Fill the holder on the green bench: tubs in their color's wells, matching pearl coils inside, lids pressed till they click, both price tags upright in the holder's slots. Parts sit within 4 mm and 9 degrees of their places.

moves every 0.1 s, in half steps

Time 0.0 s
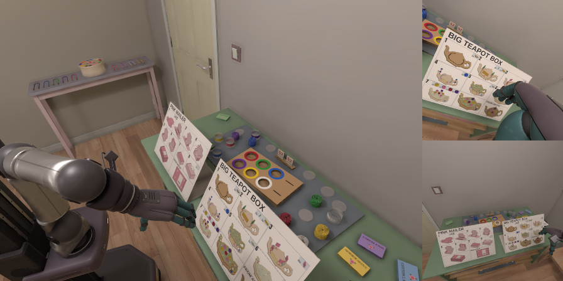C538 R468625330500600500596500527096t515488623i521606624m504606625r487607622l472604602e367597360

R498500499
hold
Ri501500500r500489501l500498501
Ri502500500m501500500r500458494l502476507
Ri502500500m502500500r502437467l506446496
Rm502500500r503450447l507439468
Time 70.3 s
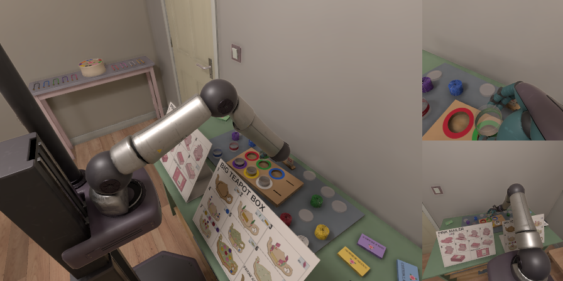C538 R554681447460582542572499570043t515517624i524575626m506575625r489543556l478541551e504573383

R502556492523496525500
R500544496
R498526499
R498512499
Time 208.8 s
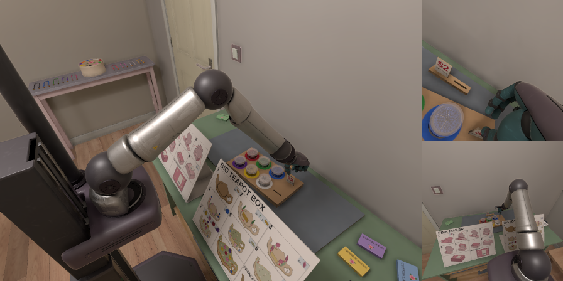C538 R577679422502600506587495549020t515530625i524564626m507564625r490540566l478540558e499564382

R495466622497502498500
R493484637497502498500l501499501
R493496641497504498500
R493504637498504496500
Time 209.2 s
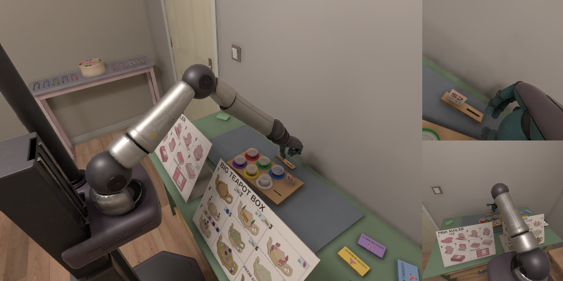C538 R577677444503600504588496548020t515530624i524564626m507565625r490540566l479539559e489568405

R495514626
R496522595499502497500
R496526563
R498520529
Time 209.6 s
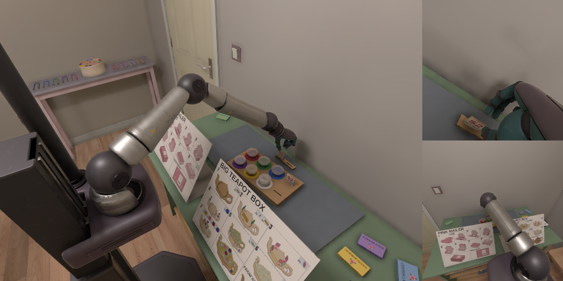C538 R576681459504600503588495547020t515530624i524564626m507565625r490540566l479539559e481580420

R499510511
hold
hold
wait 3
R501498494
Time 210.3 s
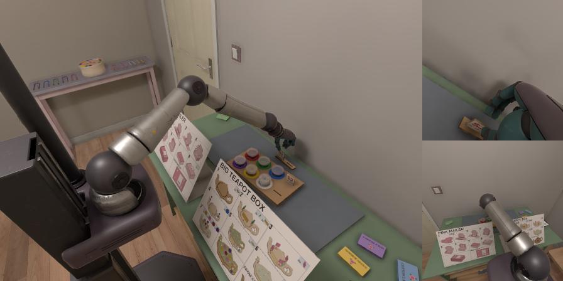C538 R576682460504600503588495547020t515530624i524564626m507565625r490540566l479539559e481582421

hold
hold
hold
hold
R499518497e498522508
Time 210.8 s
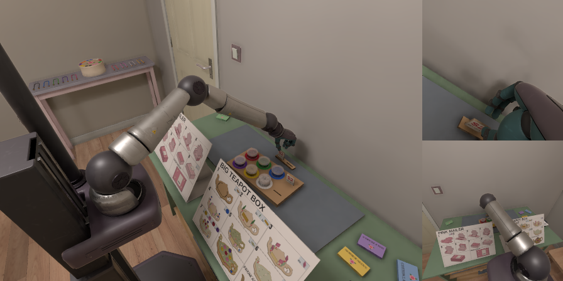C538 R577682460504600503588495547020t515530624i524564626m507565625r490540566l479539559e481582421

R499536497498502499500t500501500i500499500m499499500e501534510
R498550496t500505499i500497499m499498499r500500499l500500499e508540507
R499546497t500503500i500497500m500497500r500500501l500500501e511534501
R499530497t500504499i500498500m500498500r500500499l501500500e510524499
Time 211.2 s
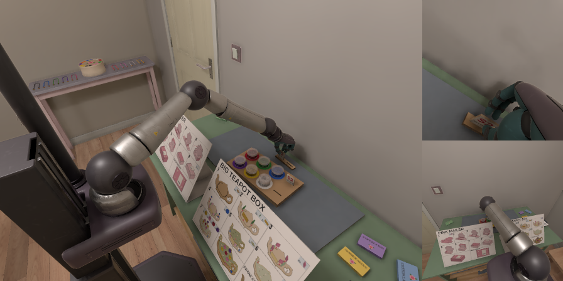C538 R577689460505600502588495546014t515533624i524562625m506562625r490540566l479539559e482587422

Rt500499500r500500501l500500501e504514500
Rt500499500
Rt500503500i500495500m500496500
Rt500503500
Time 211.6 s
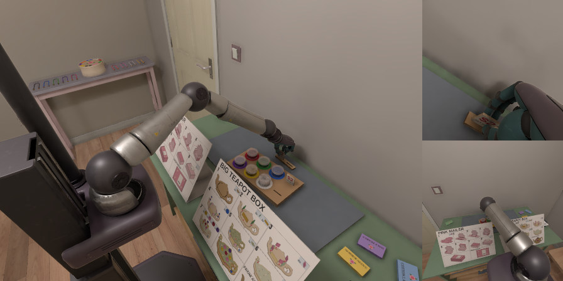C538 R577690460505600502588495546010t515534624i524559626m506560625r490540566l478539560e482588422

Rt500504500i500495500m500495500
Rt500503500i500495500m500495500
Rt500503500i500495500m500495500
Rt500503500i500495500m500495500
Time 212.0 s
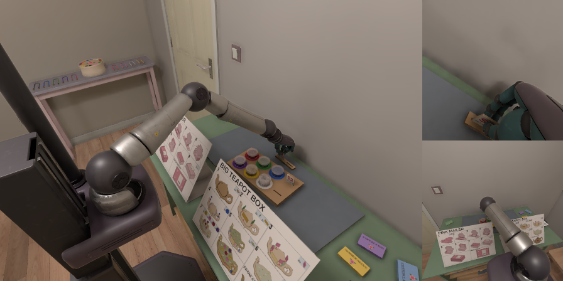C538 R577690460505600502588495546002t515537624i524554626m506554625r490540566l478539560e482589422

Rt500501500i500499500m500500499
Rt500505498i499498498m500499498r500500498l500500498
R498496496t501507497i499497498m500499498r500500497l501500497
R499478497t501507497m500497499r500500497
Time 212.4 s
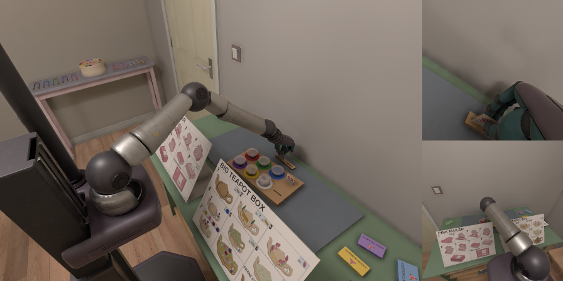C538 R577690460505600502588495546000t515538623i524553625m506554624r490540564l479539558e482588422

R500454493502498501500t501506499i499496499r500500497l501501497
R495424476502486501500r500500497e505430471
R487404454500474500500r500500497l500500498e521392436
R479408419500464500500r500500497l500500498e539372396
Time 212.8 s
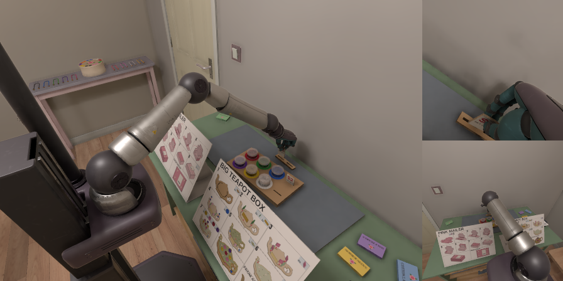C538 R576678456505600503584495553000t515539624i524553626m506554625r490540561l479540555e483579418

R470426391500462500500e549376367
R464452369502464501500e550394351
R459470362502468501500r500501498l500501498
R457484358500476500500
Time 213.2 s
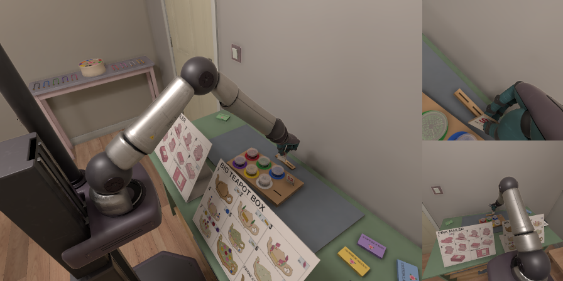C538 R570670436504600504572495569000t515539624i524553626m506554625r490541558l479541553e490560395

R458492356500484500500
R457500353500494500500r499502499e512456387
R460508357502502501500
R465534381502512501500
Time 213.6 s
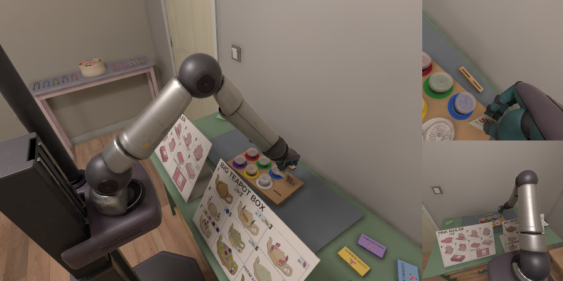C538 R563671413504600504570494571000t515539624i524553626m506554625r490542557l478541552e493551374

R471558410500520500500
R482570446499526502500
R490564473497530501500
R496542491498524499500
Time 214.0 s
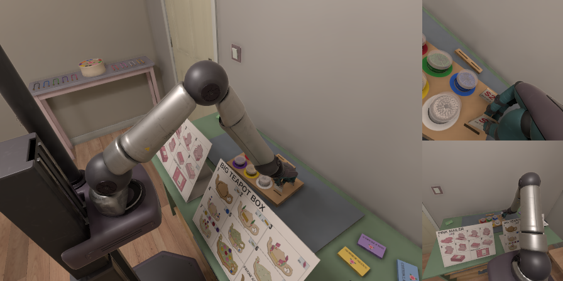C538 R561681404504600504580495560000t515539624i524553626m506554625r490542557l478541552e496554370

R498520496498514499500
hold
hold
R498498499
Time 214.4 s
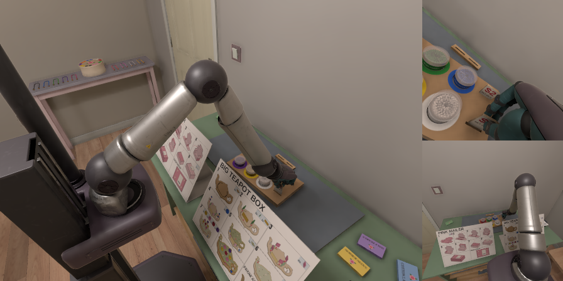C538 R561683403505600503582495557000t515539624i524553626m506554625r490542557l478541552e496555375

hold
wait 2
R496498502
hold
hold
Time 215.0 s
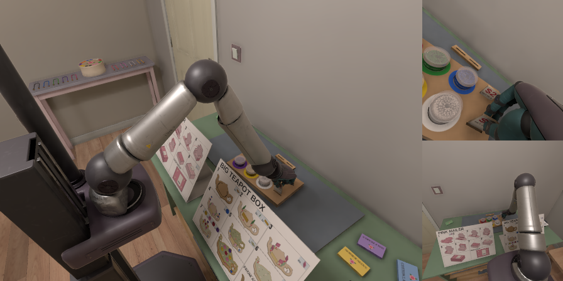C538 R560682404505600503582495557000t515539624i524553626m506554625r490542557l478541552e496555376

hold
R500498500
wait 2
R498502499497504501500
R497506501495508501500
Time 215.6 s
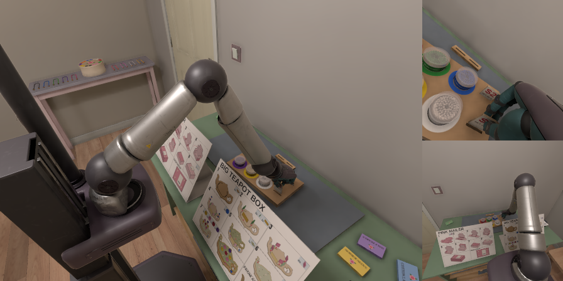C538 R561682404504600503582495557000t515539624i524553626m506554625r490542557l478541552e496555376

R497510501
R500510500
R499508497
R499508497
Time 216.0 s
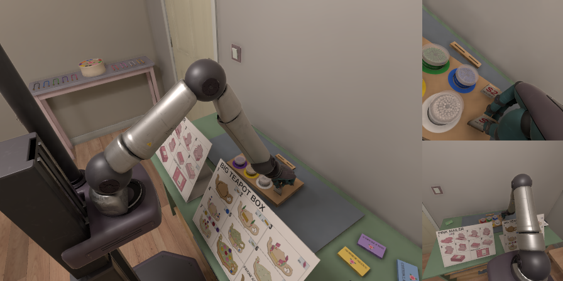C538 R561684404504600500584497554000t515539624i524553626m506554625r490542557l478541552e495556379

R498510499
R498512499
hold
hold
